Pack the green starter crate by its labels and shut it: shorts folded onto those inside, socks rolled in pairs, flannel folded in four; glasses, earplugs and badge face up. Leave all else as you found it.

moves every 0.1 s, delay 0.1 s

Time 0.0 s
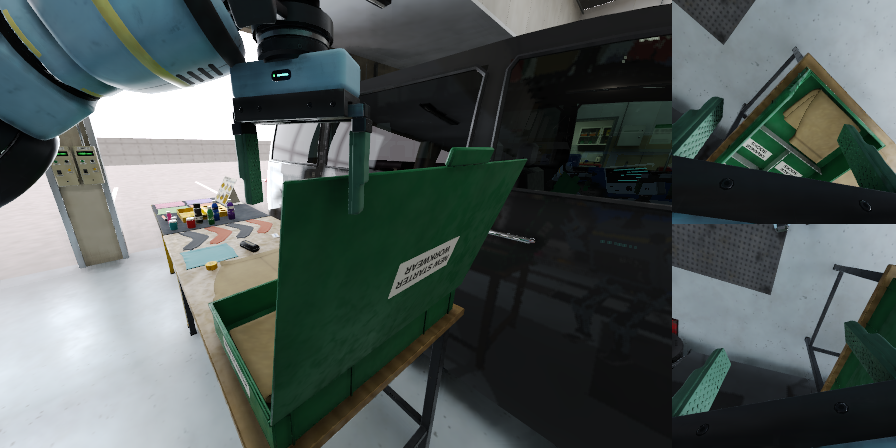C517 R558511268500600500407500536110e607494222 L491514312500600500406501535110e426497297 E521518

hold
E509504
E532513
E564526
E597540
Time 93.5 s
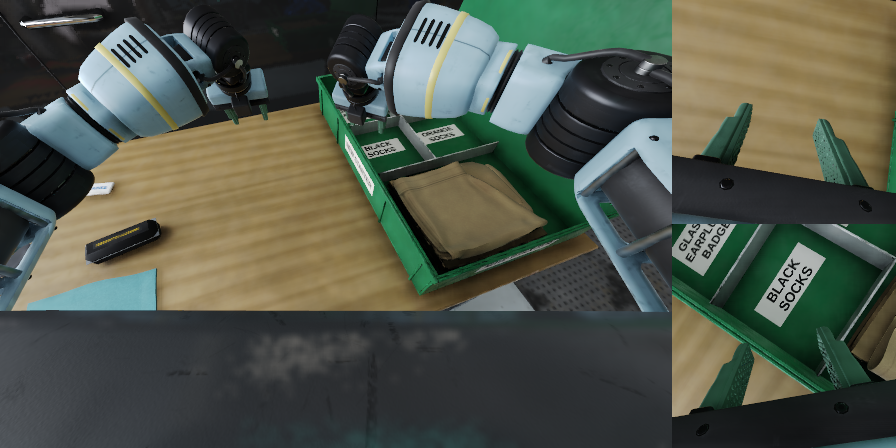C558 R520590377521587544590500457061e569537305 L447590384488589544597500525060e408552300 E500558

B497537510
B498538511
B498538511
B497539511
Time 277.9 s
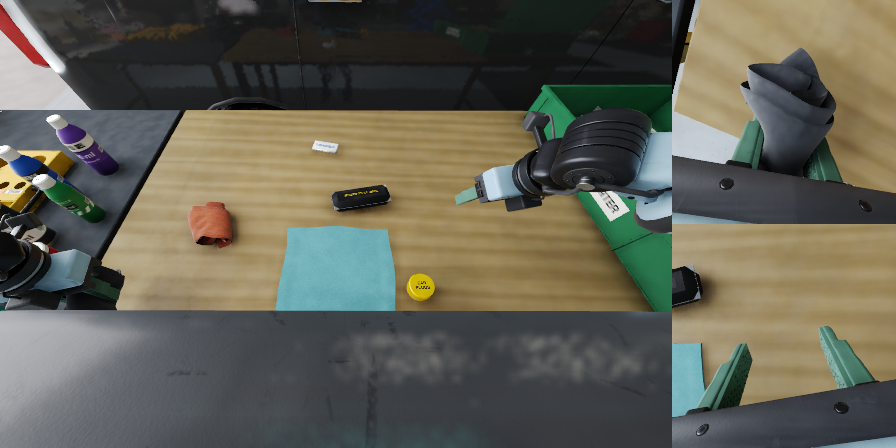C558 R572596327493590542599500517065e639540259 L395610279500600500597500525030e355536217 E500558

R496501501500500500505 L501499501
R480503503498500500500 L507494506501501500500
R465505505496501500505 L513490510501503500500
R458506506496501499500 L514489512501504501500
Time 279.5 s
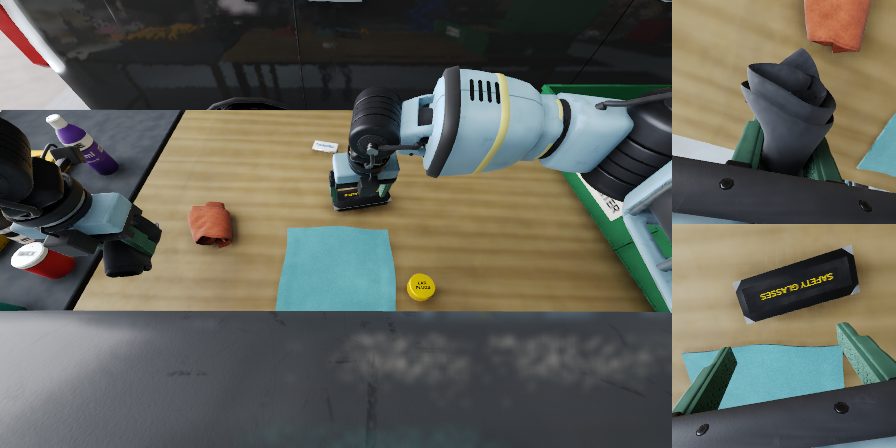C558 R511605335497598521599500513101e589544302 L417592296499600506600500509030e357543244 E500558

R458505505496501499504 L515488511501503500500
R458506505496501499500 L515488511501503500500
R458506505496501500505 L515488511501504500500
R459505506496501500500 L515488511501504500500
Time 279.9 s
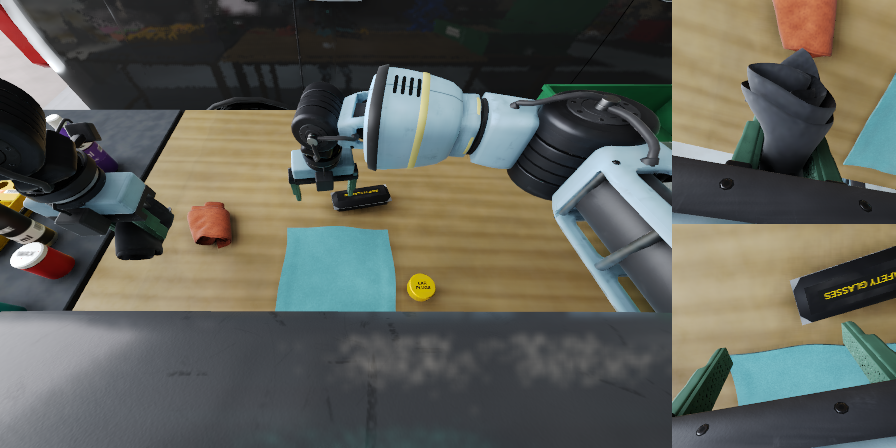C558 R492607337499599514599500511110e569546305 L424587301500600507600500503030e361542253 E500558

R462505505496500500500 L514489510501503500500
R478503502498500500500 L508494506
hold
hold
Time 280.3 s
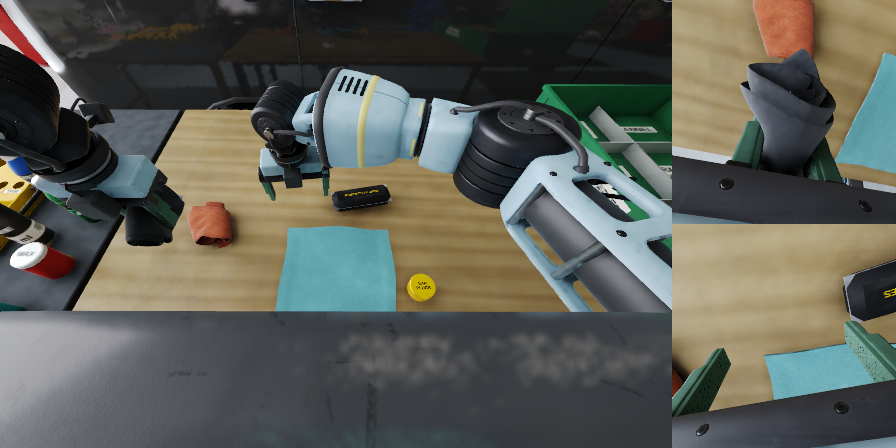C558 R480609339499600510599500510110e552548304 L428583304500600508600500500030e364542261 E500558

hold
hold
R499500501
B500502502
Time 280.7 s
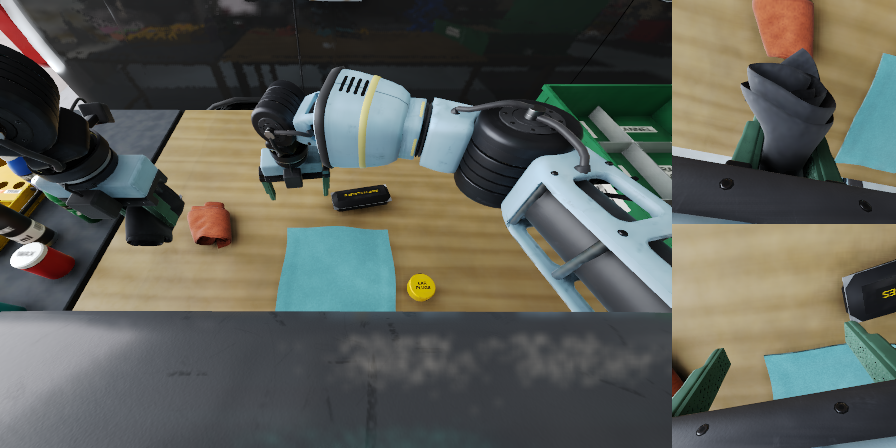C558 R480609339499599510599500510110e552548304 L428583304500600508600500500030e364542261 E500558

B500503503
B499505505
B499506506
B500507508
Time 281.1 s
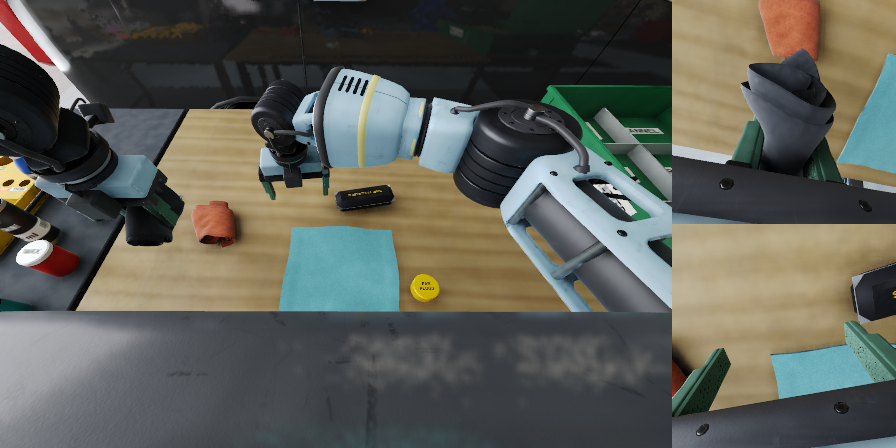C558 R480609339499599510599500510110e552548304 L428583304500600508600500500030e364542261 E500558

B500508508
B499510509
B499510510
B500510511
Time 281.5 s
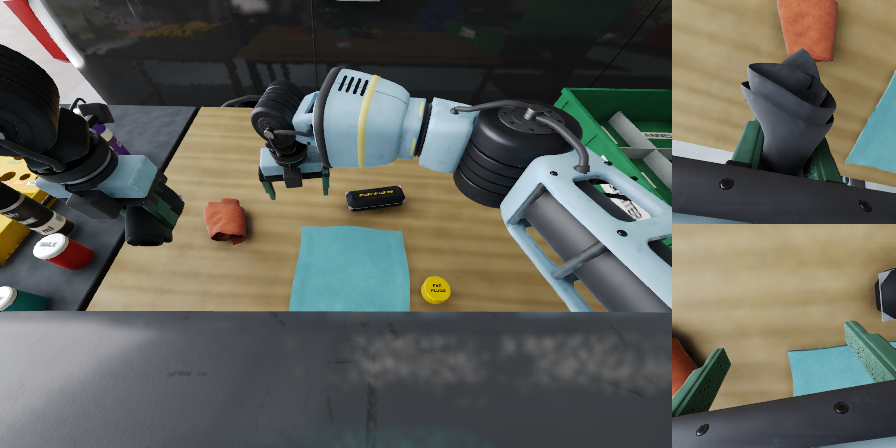C558 R480609339499599510599500510110e552548304 L428583304500600508600500500030e365542261 E500558

B500510510
B499510510
B499509509
B500508509
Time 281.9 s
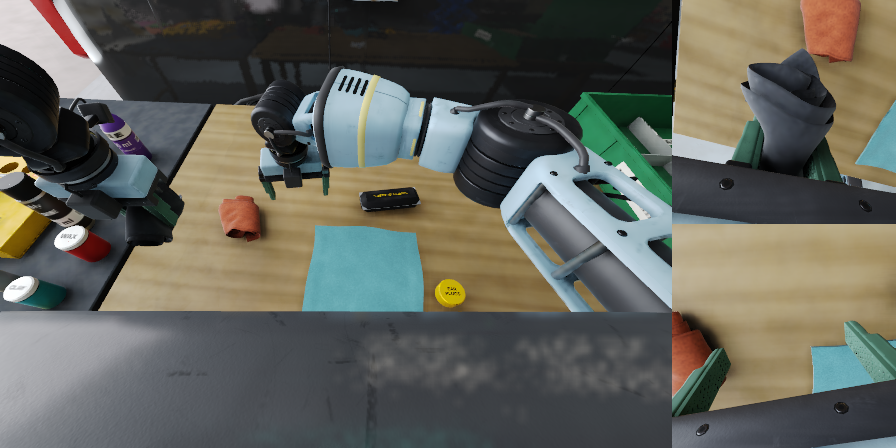C558 R480609339499599510599500510110e552548304 L428583304500600508600500500030e365542261 E500558

B500508508
B499507507
B499505505
B500504504
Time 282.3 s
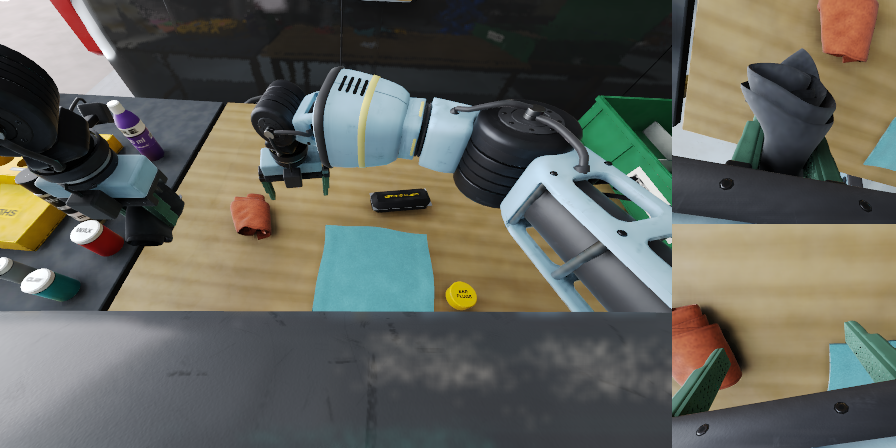C558 R480609339499599510599500510110e552548304 L428583304500600508600500500030e364542261 E500558

hold
hold
B500501501
B500503503
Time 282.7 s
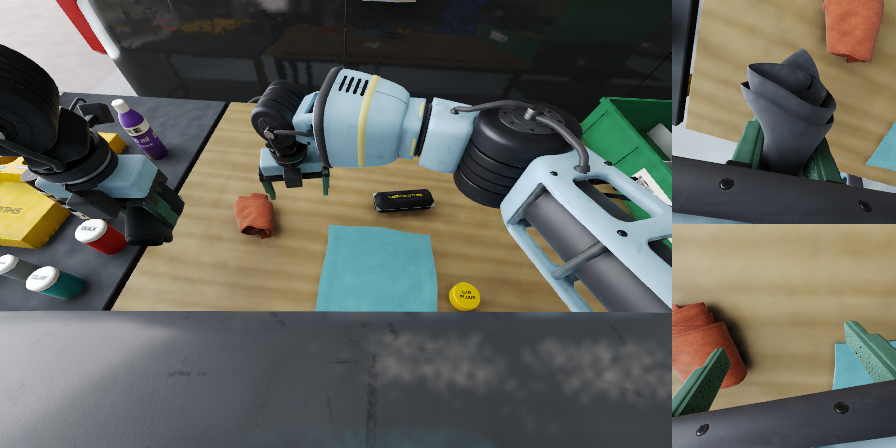C558 R480609339499599510599500510110e551548304 L428583304500600508600500500030e364542261 E500558

B500504504
B499506506
R500500500 B499507507
B500508508
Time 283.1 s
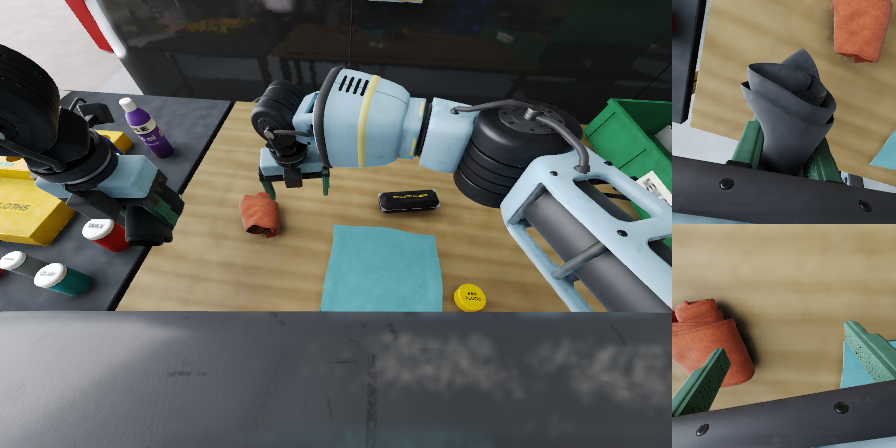C558 R480609339499599510599500510110e552548304 L428583304500600508600500500030e364542261 E500558

B500509509
B499510510
B499510510
B499510510
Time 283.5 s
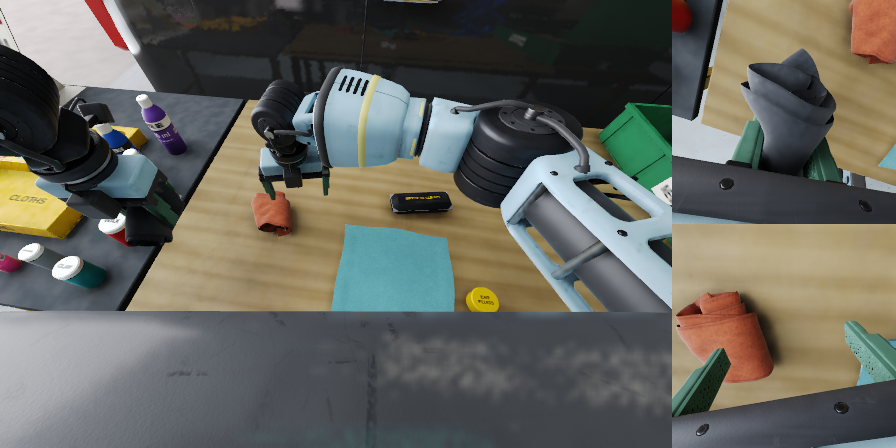C558 R480609339499599510599500510110e552548304 L428583304500600508600500500030e365542261 E500558

B500510510
B500509510
B500509509
B499508508
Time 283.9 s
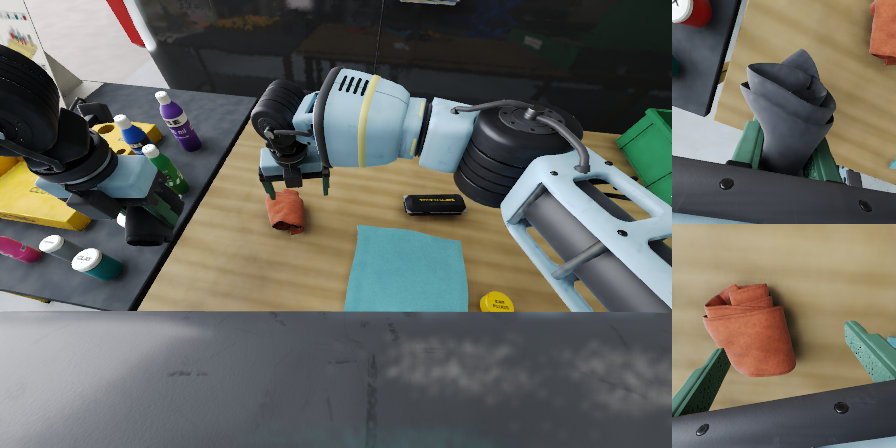C558 R480609339499599510599500510110e552548304 L428583304500600508600500500030e365542261 E500558

B499507507
B500505506
B500504504
hold
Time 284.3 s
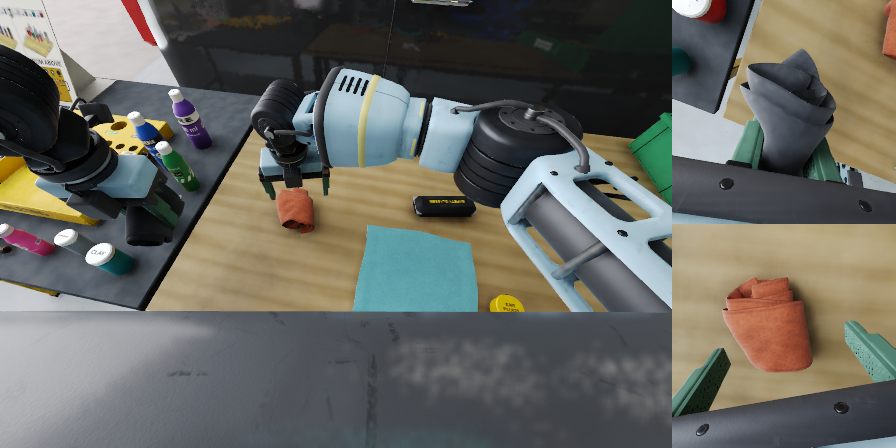C558 R480608339499599510599500510110e552548304 L428583304500600508600500500030e364542261 E500558

B500501501
B500503503
B500506506
B500506506
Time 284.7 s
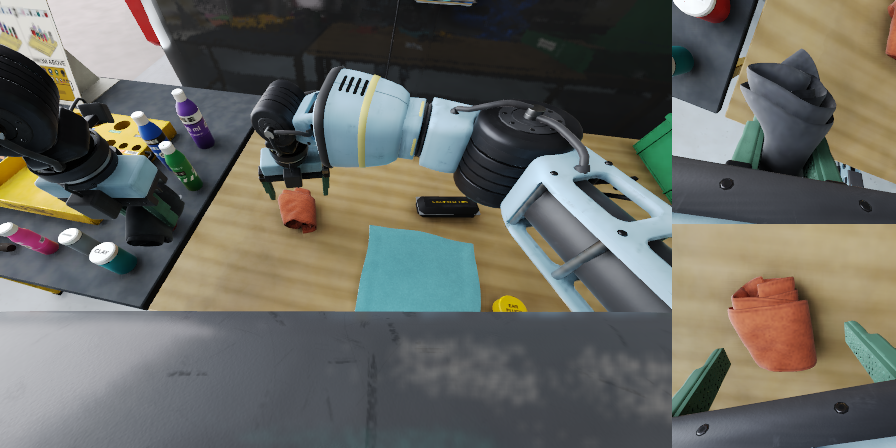C558 R480608339499599510599500510110e551548304 L428583304500600508600500500030e364542261 E500558

hold
hold
hold
hold
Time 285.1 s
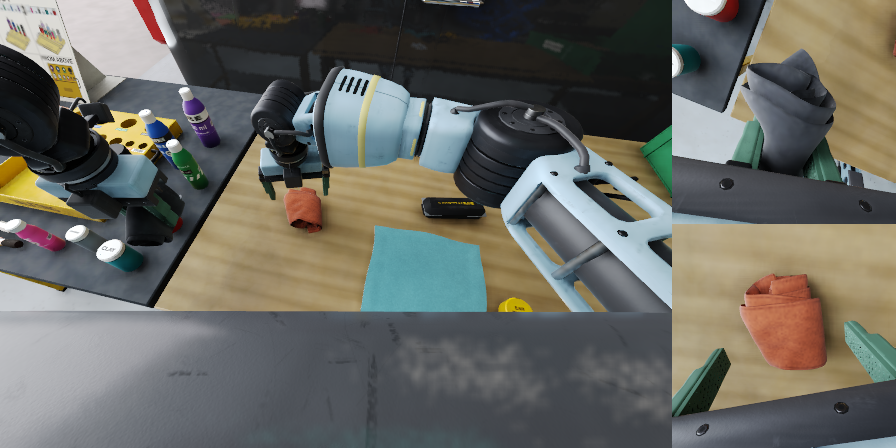C558 R480609339499599510599500510110e551548304 L428583304500600508600500500030e364542261 E500558

hold
hold
hold
hold
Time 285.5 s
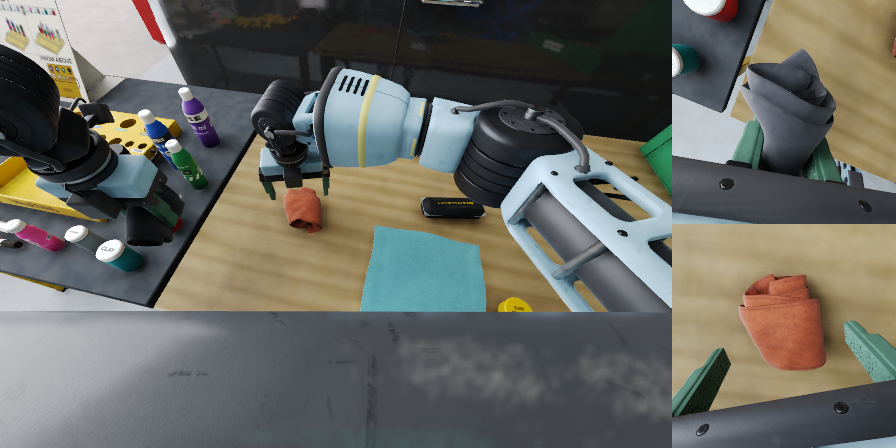C558 R480609339499599510599500510110e552548304 L428583304500600508600500500030e364542261 E500558

R500509500499500500500
R500519499498500500500
R501523499498499500500
R501521500498499500500
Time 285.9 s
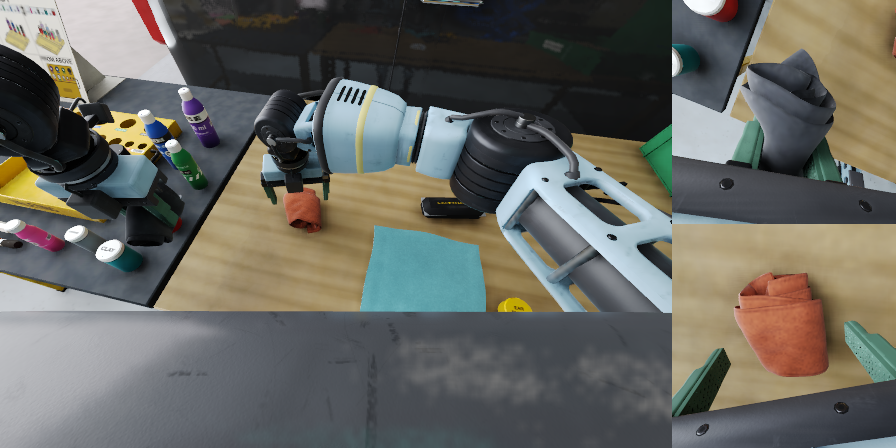C558 R480614339499600508599500510110e551550304 L428583304500600508600500500030e364542261 E500558

R501521500498499500500
R501522499498500499500
R501521499498500499500
R500520499498499500500
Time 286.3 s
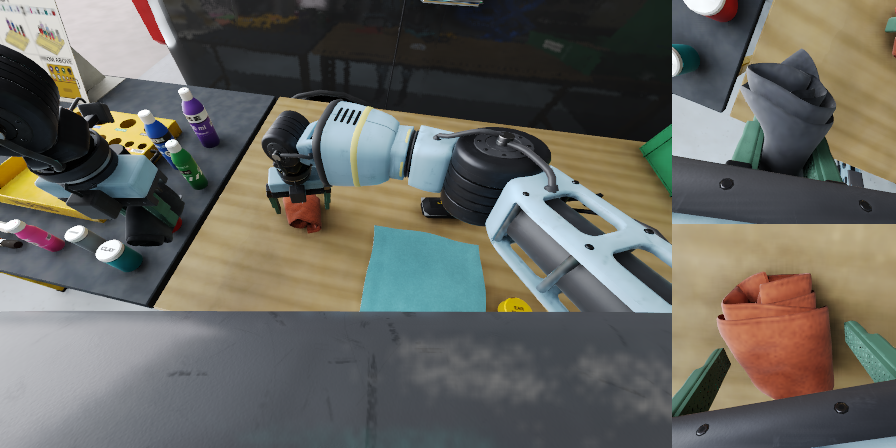C558 R480623339500600505599500511110e549555303 L428583304500600508600500500030e364542261 E500558

R500512500
R500504500
hold
R500500500500500500487
hold
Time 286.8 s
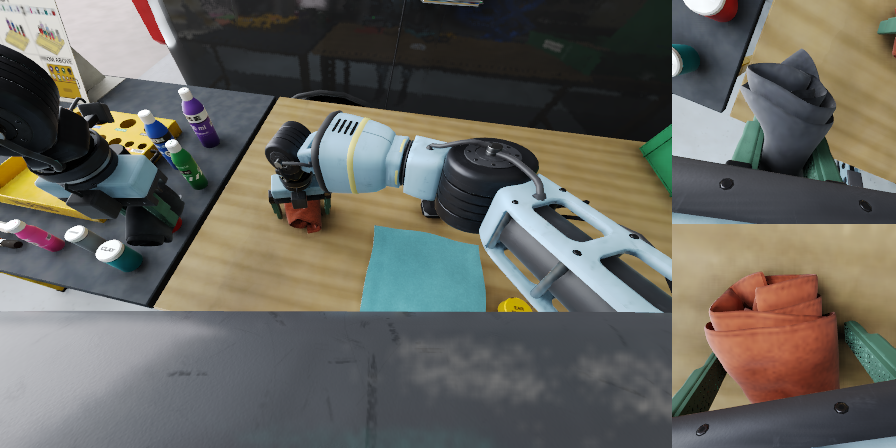C558 R480628339499600504599500512110e548559302 L428583304500600508600500500030e364542261 E500558

hold
hold
R500500500500500500487
hold
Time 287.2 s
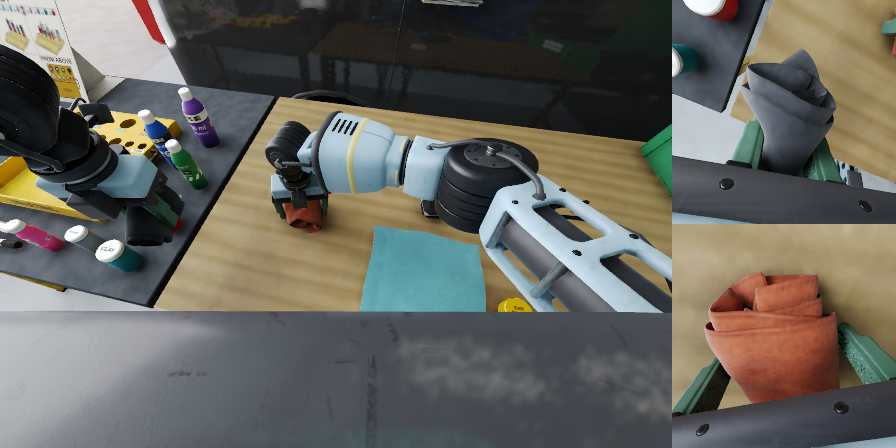C558 R480628339499600504599500512097e548559302 L428583304500600508600500500030e364542261 E500558

hold
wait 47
R500500500500500500490
R500500500500500500490
R500500500500500500490
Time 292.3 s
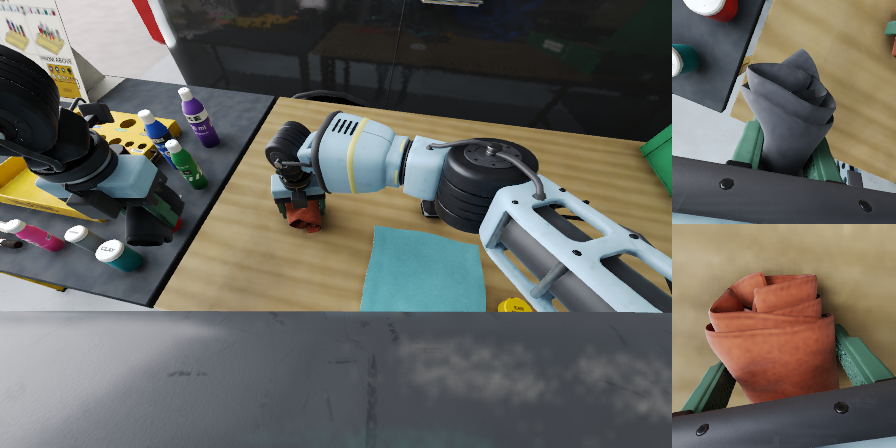C558 R480628339499600504599500512080e548559302 L428583304500600508600500500030e364542261 E500558

hold
hold
hold
R500500500500500500490
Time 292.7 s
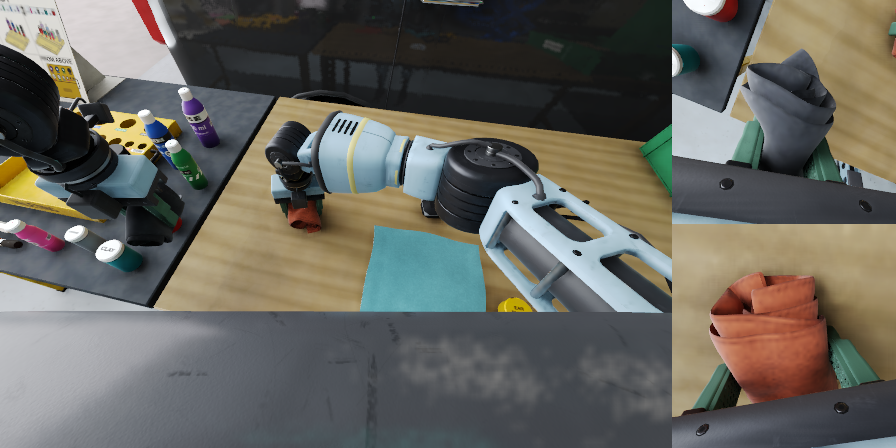C558 R480628339499600504599500512070e548559302 L428583304500600508600500500030e364542261 E500558

R500500500500500500490
R500500500500500500497
hold
R500500500500500500490
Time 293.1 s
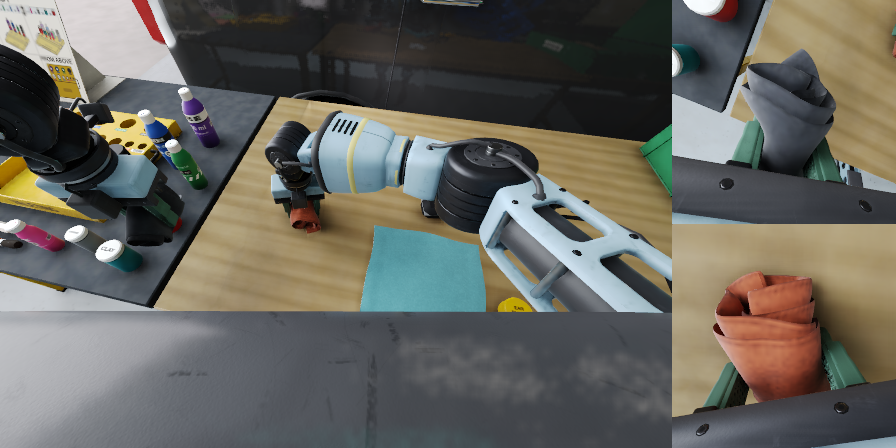C558 R480628339500600504599500512057e548559302 L428583304500600508600500500030e364542261 E500558

R500500500500500500490
R500500500500500500496
hold
R500500500500500500490
